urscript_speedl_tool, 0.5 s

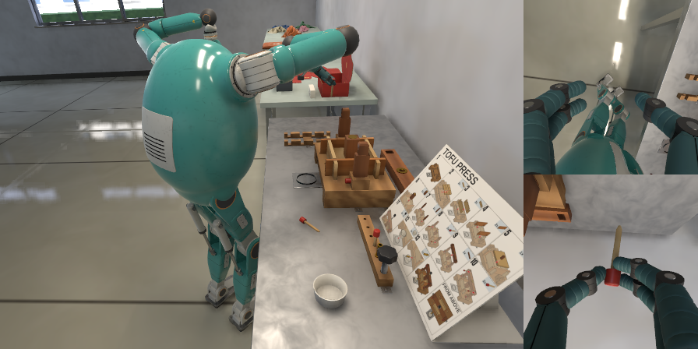R 280 374 1392, 75 66 6, -11 3 99, 9, tips 0 -13 145, 12 11 145, -12 15 146. L -236 350 1554, 0 100 0, 100 0 4, 56, tips 0 37 146, 12 -36 147, -12 -36 146. Base. Camera 1418, -2 51 86, 100 5 0

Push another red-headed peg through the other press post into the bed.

speedl(in_tool([0.067, -0.053, -0.009, 0.08, 0.09, -0.99]), a=5) # right
rq_move(255) # right
set_thumb([0.000, 0.000, 0.000]) # right
set_index([0.000, 0.000, 0.000]) # right
set_middle([0.000, 0.000, 0.000]) # right
speedl(in_tool([0.000, 0.000, 0.000, 0.00, 0.00, 0.00]), a=5) # left
rq_move(141) # left
set_thumb([0.000, 0.000, 0.000]) # left
set_index([0.000, 0.000, 0.000]) # left
set_middle([0.000, 0.000, 0.000]) # left
set_base([0.000, 0.000, 0.000])
